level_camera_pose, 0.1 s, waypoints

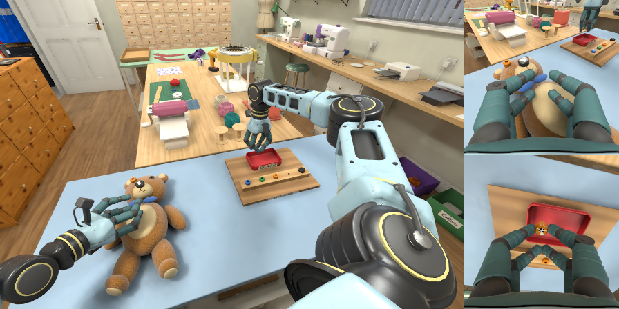R 99 462 600, 2 100 -5, 89 0 46, 15, tips 19 -15 131, 19 16 131, -19 7 129, -19 -7 129. L -266 436 311, 34 34 88, 93 0 -36, 19, tips 19 18 131, 19 -18 131, -19 -18 131, -19 19 131. Base. Head -44 39. Camera 554, 0 64 77, 100 0 0
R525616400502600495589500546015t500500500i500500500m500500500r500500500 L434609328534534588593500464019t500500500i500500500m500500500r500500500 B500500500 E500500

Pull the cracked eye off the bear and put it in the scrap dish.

R528626402503600495591500542000t500509497i500488496m500498499r500502499 L434609328533534588594500465020i500499500m500499500 E503500
